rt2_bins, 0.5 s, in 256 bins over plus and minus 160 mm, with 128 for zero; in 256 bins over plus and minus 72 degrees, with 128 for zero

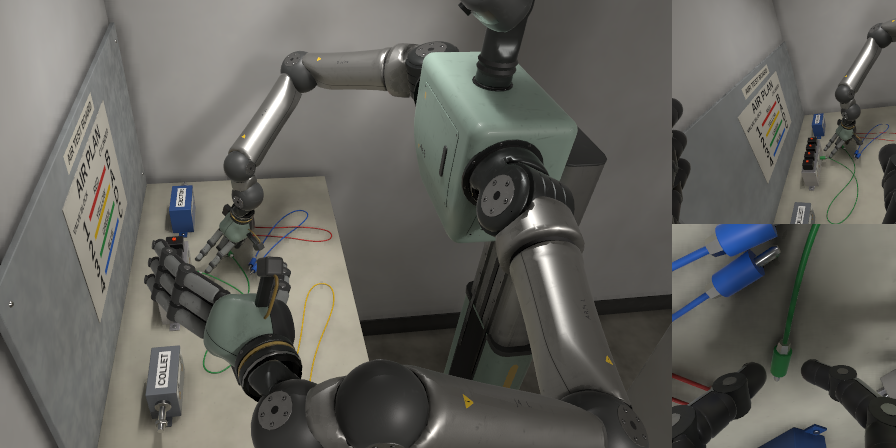R 534 -320 919, 23 -25 -94, 75 66 0, 23, tips 0 -21 145, 23 102 129, 0 19 146, -23 96 135. L 510 359 1484, 28 -96 -10, -91 -23 -34, 126, tips 0 76 145, 23 -74 147, 0 -74 147, -23 -74 147. Base. Camera 472 839 1939, -15 -76 -63, -99 15 5

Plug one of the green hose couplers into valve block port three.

0 131 123 128 143 141 98 208 128 128 128 128 127 129 128 128 128 128 128 128 128 128 128 128 128 128 0 128 128 128 128 128 128 128 128 128 128 128 128 128 128 128
